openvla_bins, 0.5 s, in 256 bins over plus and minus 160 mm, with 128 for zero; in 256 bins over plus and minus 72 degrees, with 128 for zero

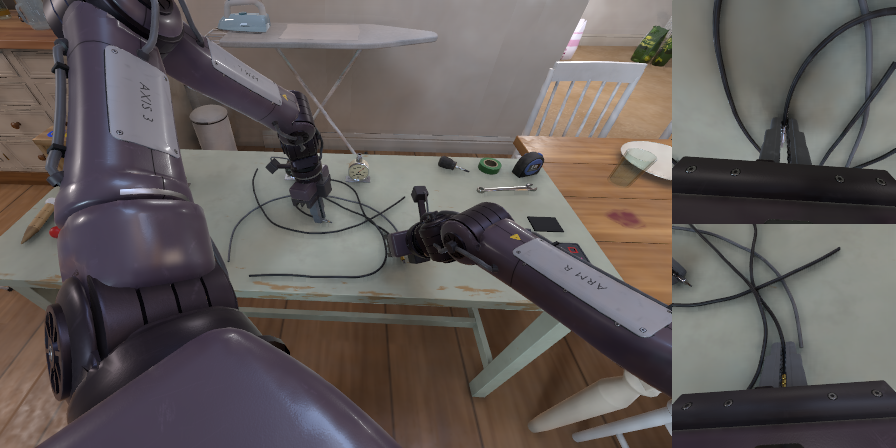R 142 41 697, -17 9 98, 96 -19 19, 4. L -42 -20 758, 16 73 66, 41 -66 63, 7. Camera 548, 0 -69 -72

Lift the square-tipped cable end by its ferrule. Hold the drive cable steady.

128 118 118 128 128 128 1 140 82 104 135 130 147 0
